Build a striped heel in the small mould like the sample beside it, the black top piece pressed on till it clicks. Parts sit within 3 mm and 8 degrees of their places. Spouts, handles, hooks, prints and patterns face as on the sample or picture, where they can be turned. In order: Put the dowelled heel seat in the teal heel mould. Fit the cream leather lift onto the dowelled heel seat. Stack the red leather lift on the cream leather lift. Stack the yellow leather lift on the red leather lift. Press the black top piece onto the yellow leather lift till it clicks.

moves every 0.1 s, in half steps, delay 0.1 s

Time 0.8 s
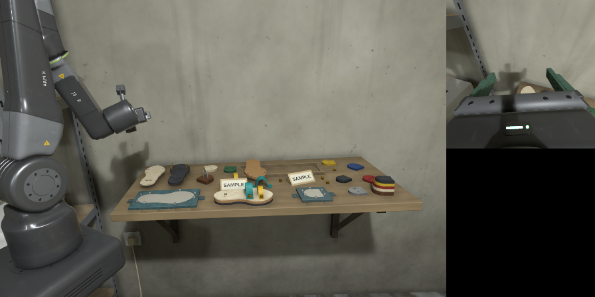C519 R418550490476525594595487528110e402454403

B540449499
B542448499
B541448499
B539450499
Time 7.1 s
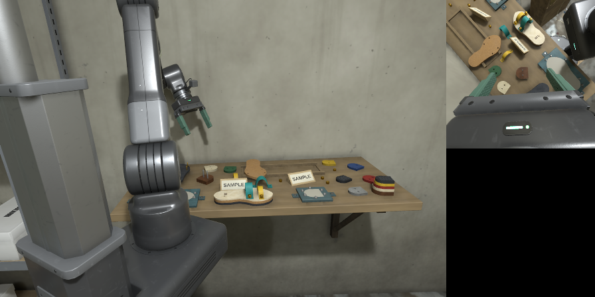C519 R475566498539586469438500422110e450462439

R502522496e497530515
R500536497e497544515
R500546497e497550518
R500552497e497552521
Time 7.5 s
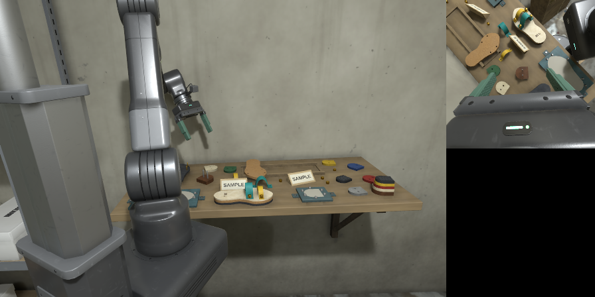C519 R475572498539586469438500422110e450466439

R503546497e497550518
R503540497e497548515
R500538497e498546513
R500540497e496548514
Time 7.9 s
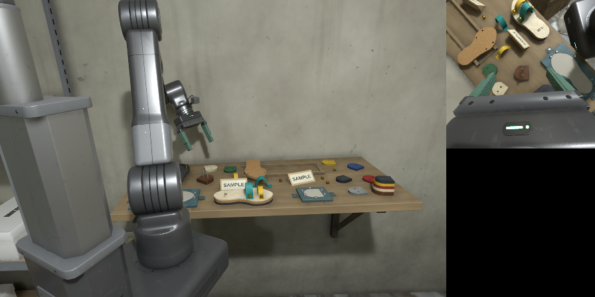C519 R475582498539586469438500422110e450475440

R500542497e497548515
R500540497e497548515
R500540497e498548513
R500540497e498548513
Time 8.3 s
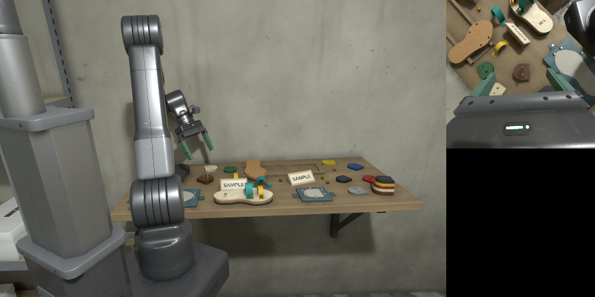C519 R475591498539586469438500422110e450484440

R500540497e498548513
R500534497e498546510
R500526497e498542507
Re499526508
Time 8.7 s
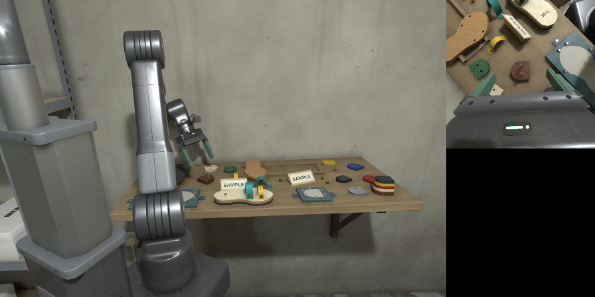C519 R475599498539586469438500422110e450493440

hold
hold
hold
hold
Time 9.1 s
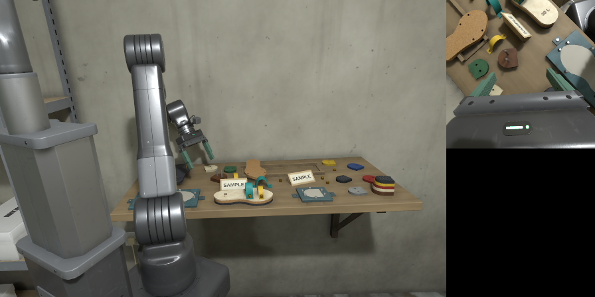C519 R475599498539587469438500422110e450496439

hold
R513494497
R529488496499500498500
R551492495497498497500
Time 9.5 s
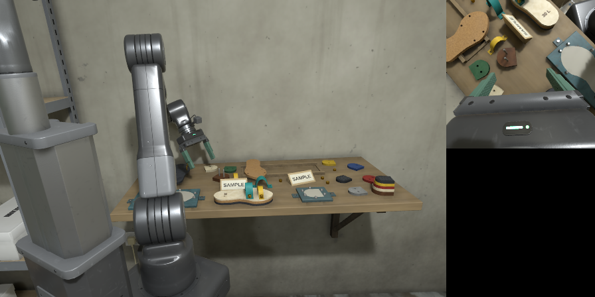C519 R477599498539586469438500422110e450496439

R565500496496496495500
R558508497496496495500
R540510497499496496465
R519510497
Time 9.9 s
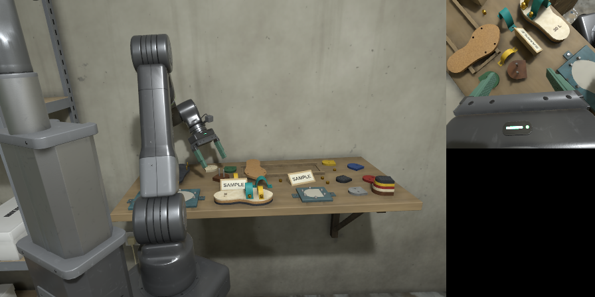C519 R489599498542584467439499420110e454496440

R506506498
hold
R500502497
hold
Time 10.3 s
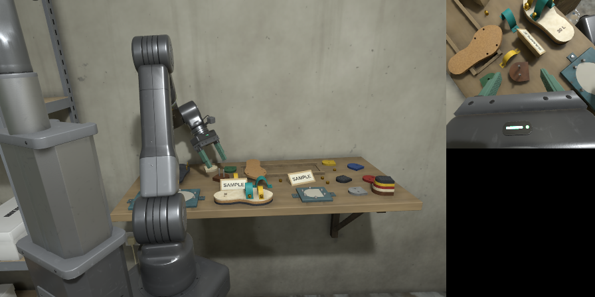C519 R490600498543584468440500420075e455497441

hold
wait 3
R513516494
R523532490499500498500
R525544489
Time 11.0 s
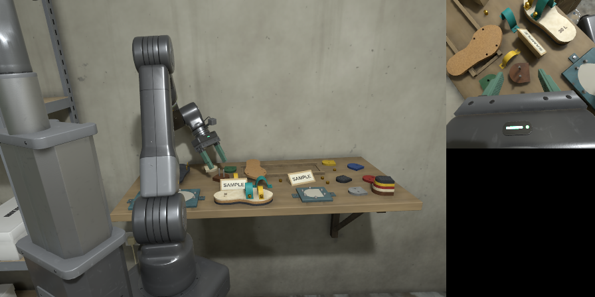C519 R492602497543584468440500420075e455497442

R519550491500498500500
R510544494
R503534497
R500518497
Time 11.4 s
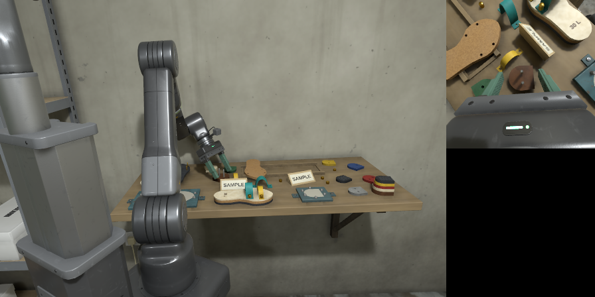C519 R495612496544584467441500420075e456500447

R500506497
hold
R500500497500500500460
R500500497500500500460
R500500497500500500460
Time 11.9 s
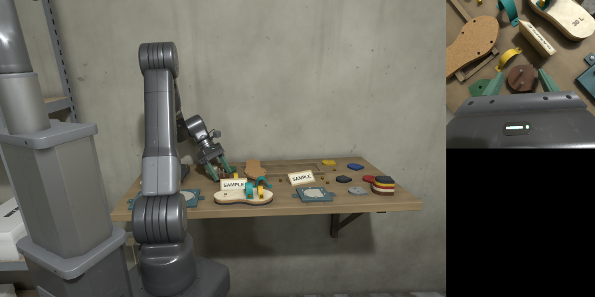C519 R495614496544584467441500419075e456500449

hold
R502500499500500500460
R502500499500500500490
R500500497500500500490
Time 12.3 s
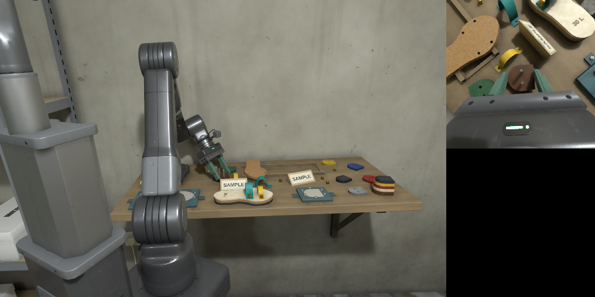C519 R495614496544584467441500419056e456501449

R500500497500500500490
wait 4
R500484497
R502468496501496502500
R512456492501482502500
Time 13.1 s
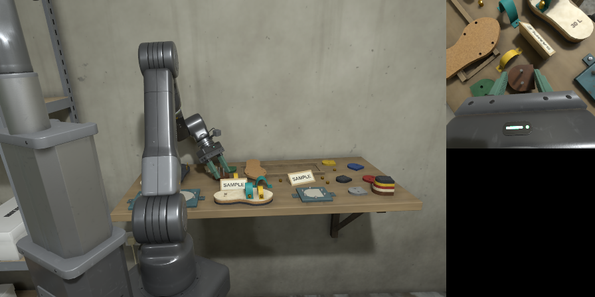C519 R495611496544584467441500419056e456500448

R527452485500466500500
R544456478500456500500
R558464469500450500500
R568474465502448499500
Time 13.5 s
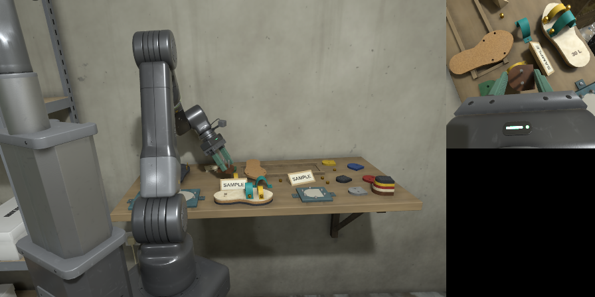C519 R502602493550584480465499406056e458494436

R569482464502448499500
R569490464500448500500
R569494464500448500500
R568496462502450499500
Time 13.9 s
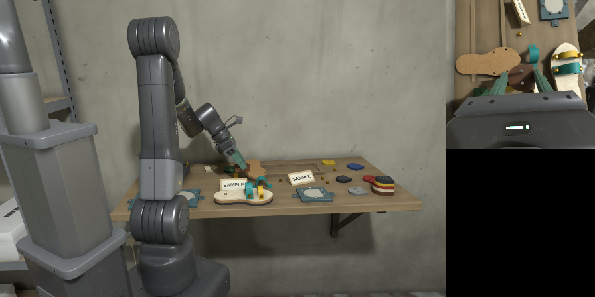C519 R517598486554584502504500400056e461489420

R566496464500450497500
R565500465499450498500
R562504465500452500500
R555502468500458500500
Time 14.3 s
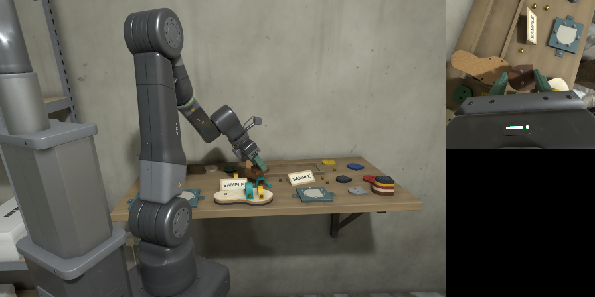C519 R532598478550584522541500409056e464487410

R546502474500464500500
R538502477500470500500
R534502478499474498500
R531502481499476498500
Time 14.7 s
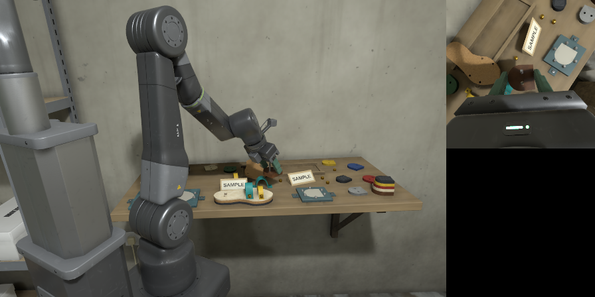C519 R541599473543584534563500422056e466487407

R530502482500476500500
R531504481500476500500
R530504479497476500500
R533506480498474501500
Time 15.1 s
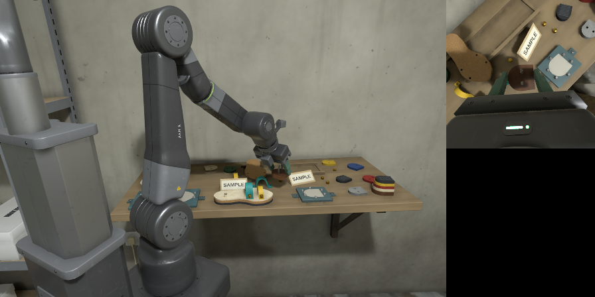C519 R547599470536583541575500434056e469487407

R536506477500472500500
R543508473500468500500
R546510471500462500500
R555512468500456500500
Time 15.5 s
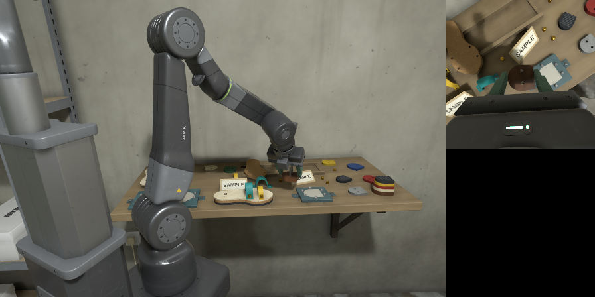C519 R556601465526584548588500453056e476488408

R559514465500452500500
R555516466500454500500
R546518471502460499500
R531516478502470499500
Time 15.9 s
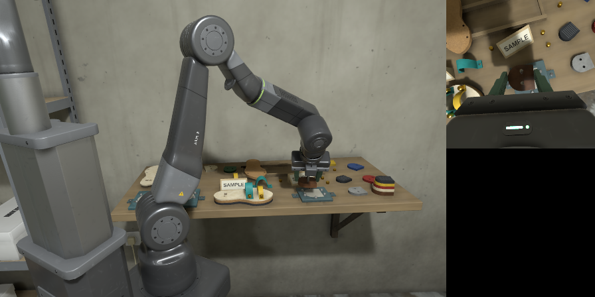C519 R568604458508584554599500485056e492493409

R521516484500482500500
R509512492499492498500
R503508497
R500504497
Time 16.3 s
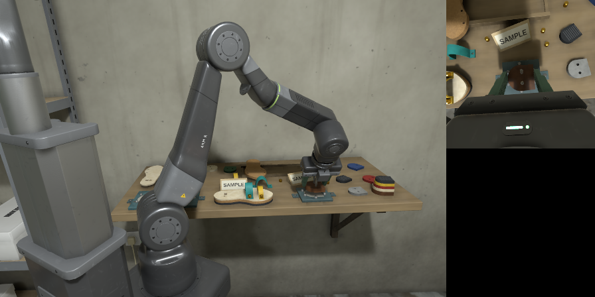C519 R571607456502584555600499497056e500496410

hold
hold
hold
R500500497500498500500
hold
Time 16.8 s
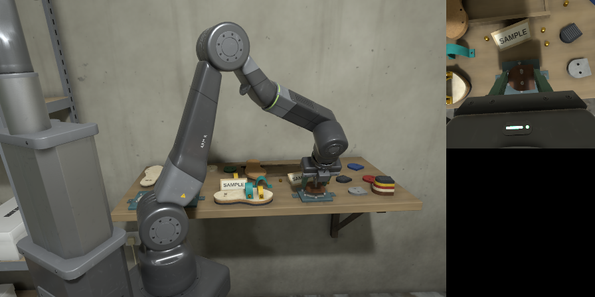C519 R571607456502584555600499497056e500496410

hold
R500506500
R497512503500498500500
R498516501
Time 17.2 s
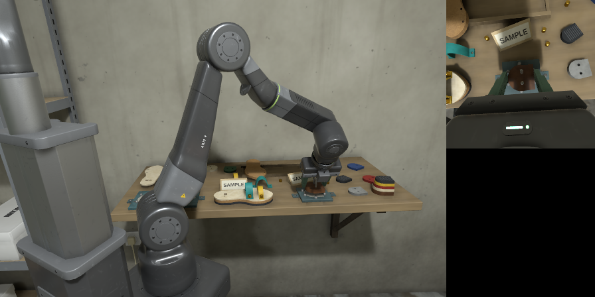C519 R571608456502584555600499498056e501496410

R500516500
R500514497
R500510497
R500506497
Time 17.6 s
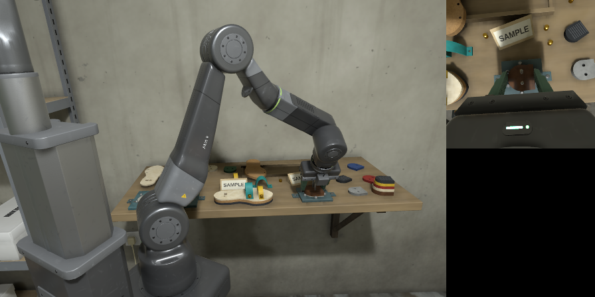C519 R571611457502584555600499499056e503497411

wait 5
R500502497500500500517
hold
hold
hold
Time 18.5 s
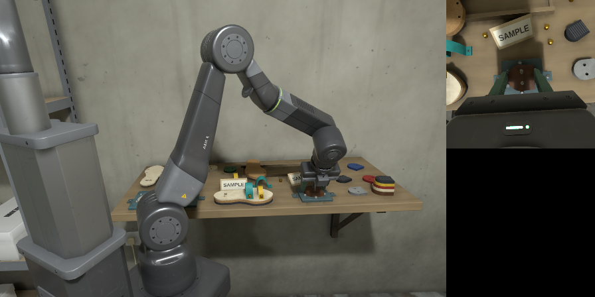C519 R571611457502584555600499498060e503497411

hold
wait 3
R500482500
R493464504501498502500
R473450518500496500500
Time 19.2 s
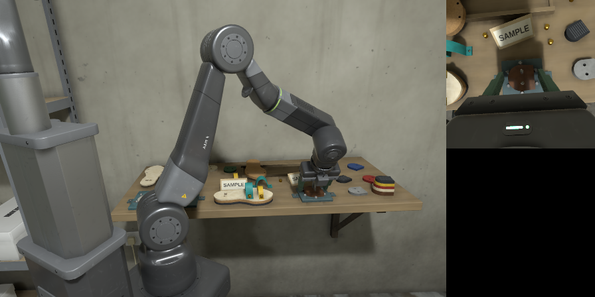C519 R571610457502584554600499498073e502497411

R454448532500496500500
R436456545500494500500
R425472554500494500500
R421484558501494502500
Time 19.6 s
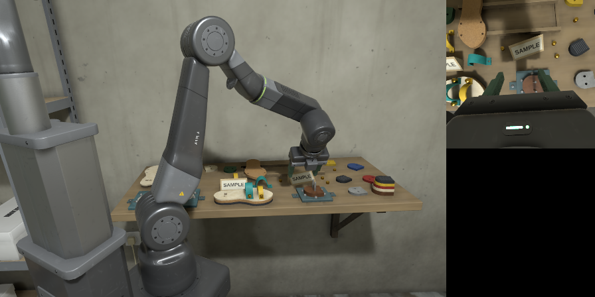C519 R561599464500584554600499502073e490492410

R418492558501494502500
R419498559500494500500
R418500561500494500500
R418504561501494502500
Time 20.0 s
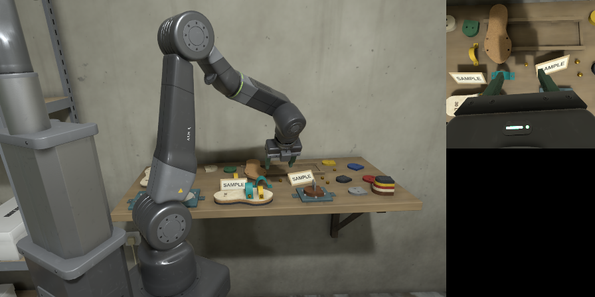C519 R543597477497584554600499506073e479489411

R418508558501494502500
R418510558501494502500
R418510558501494502500
R418512558501494502500
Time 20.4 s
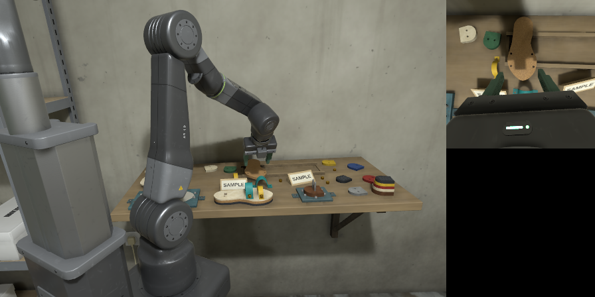C519 R525598491495584554599500510073e473489413

R421514558500494500500
R421516558500494500500
R419518559501494502500
R419520557501494502500
